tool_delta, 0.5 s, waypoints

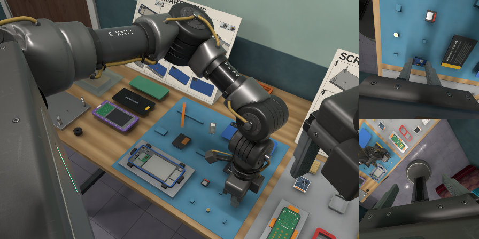R 160 305 159, 0 100 0, 43 0 -90, 110. L 146 752 434, 0 100 0, 58 0 81, 33. Base. Camera 787, -1 73 69, 100 1 0

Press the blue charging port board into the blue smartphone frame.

R500500500 L501500494500500502498 B500500500
